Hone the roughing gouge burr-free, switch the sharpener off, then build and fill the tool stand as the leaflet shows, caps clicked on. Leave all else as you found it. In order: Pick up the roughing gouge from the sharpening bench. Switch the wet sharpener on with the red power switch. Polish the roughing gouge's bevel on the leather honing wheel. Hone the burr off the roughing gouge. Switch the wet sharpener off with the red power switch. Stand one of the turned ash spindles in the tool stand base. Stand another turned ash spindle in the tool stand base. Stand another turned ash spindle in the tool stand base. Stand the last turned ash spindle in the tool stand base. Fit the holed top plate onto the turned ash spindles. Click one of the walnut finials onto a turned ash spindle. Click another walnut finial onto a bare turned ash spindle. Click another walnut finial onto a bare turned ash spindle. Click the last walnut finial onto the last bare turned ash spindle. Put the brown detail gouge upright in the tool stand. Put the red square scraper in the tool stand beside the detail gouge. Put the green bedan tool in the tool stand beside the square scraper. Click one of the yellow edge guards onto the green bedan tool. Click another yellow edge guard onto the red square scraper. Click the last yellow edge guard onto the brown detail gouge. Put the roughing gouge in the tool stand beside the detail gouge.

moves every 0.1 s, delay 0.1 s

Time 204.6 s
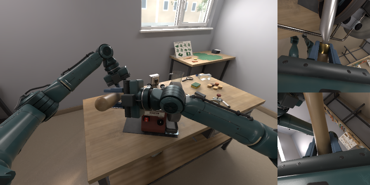C533 R470560328408521534504590456033e588566282 L483582367542590487590459513026e419560318 E516532

hold
hold
hold
hold
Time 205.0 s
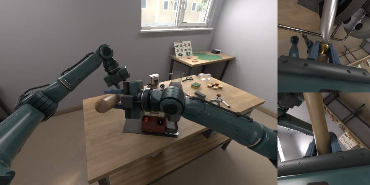C533 R470560328408521534504590456033e588566282 L483582367542590486590459513026e419560318 E516532

hold
hold
hold
hold
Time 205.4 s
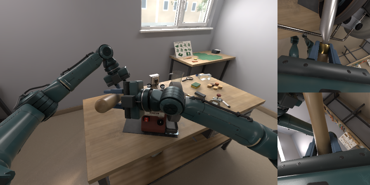C533 R470560328408521534504590456033e588566282 L483582367542590486590459513026e419560318 E516532

hold
hold
hold
hold
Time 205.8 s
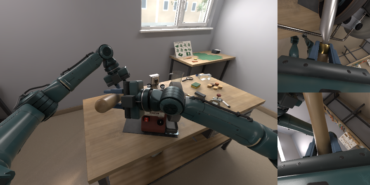C533 R470560328408521534504590456033e588566282 L483582367542590486590459513026e419560318 E516532

hold
hold
hold
hold
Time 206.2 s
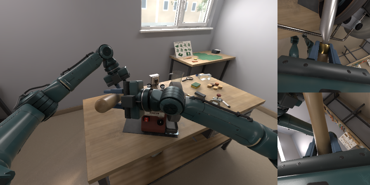C533 R470560328408521534504590456033e588566282 L483582367542590486590459513026e419560318 E516532

hold
hold
hold
hold
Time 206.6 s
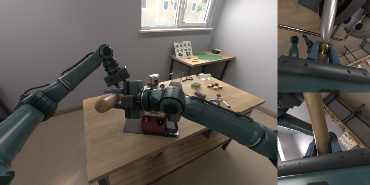C533 R470560328409521534504590456033e588566282 L483582367542590486590459513026e419560318 E516532

R500499499499501501500 L500504496499501501500
R500499498499501502500 L499504495500502502500
R500499499
L500504497499501501500
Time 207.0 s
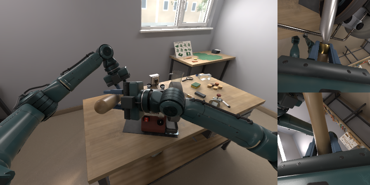C533 R470560328408519535502590456033e588568281 L483582366541590486591461512026e419560318 E516532

R500499501499500501500 L500504498499501501500
hold
hold
hold
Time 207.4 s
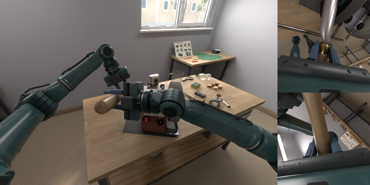C533 R470560328408519535501589455033e587568281 L483582366540590486591461512026e419560318 E516532

hold
hold
L500503497
L500503497500501501500
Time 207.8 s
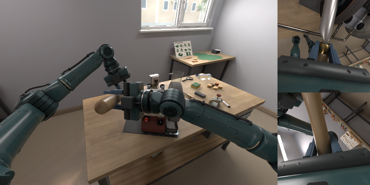C533 R470560328408519535501589454033e587568281 L483582366540590486591461512026e420560318 E516532

hold
hold
R501499500501500500500
hold
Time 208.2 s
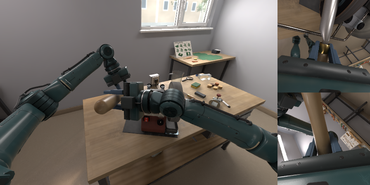C533 R470560328408518535500589455033e588569281 L483582366540591486592462512026e420560318 E516532

hold
R500498501500501500500 L500503498499501501500
hold
hold
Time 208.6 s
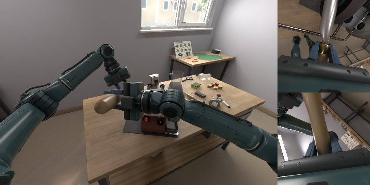C533 R470560328408518536500589454033e587569281 L483582366539591485592462511026e420559319 E516532

R500499500501500500500 L500504498500501501500
hold
hold
L500503497
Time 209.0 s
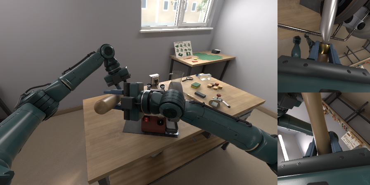C533 R470560328408518536499589455033e587569281 L483582366539591486592462511026e420559319 E516532

hold
hold
hold
hold
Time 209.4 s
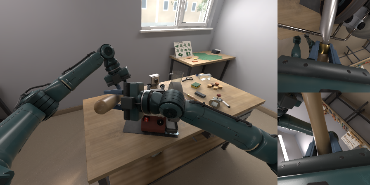C533 R470560328408518536499589455033e587569281 L483582366539591486592462511026e420559319 E516532

hold
R501499500501500501500 L500503498500501501500
hold
R501499500500500500500
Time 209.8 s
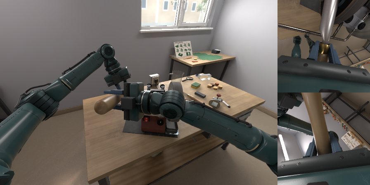C533 R470560328408517536498589455033e587570281 L483582366538591486592463511026e420559319 E516532

hold
L500503498500501501500
hold
hold
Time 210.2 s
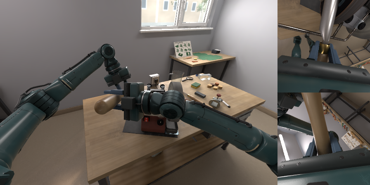C533 R470560328408517536498589455033e587570281 L483582366538591486592463511026e420559319 E516532

R500499500 L499503498
R500499500501500500500
hold
hold
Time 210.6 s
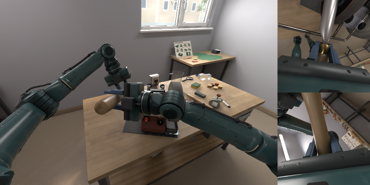C533 R470560328408516537498589455033e587570280 L483582366538591486592463510026e420559319 E516532

R500498500500500500500 L500503498499501501500
hold
R500499500
hold
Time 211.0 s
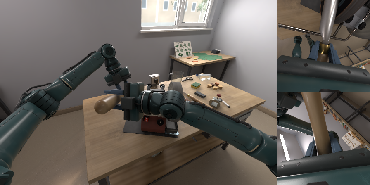C533 R470560328408516537498589455033e587570280 L483582366537592485593464510026e421559319 E516532

hold
hold
hold
hold
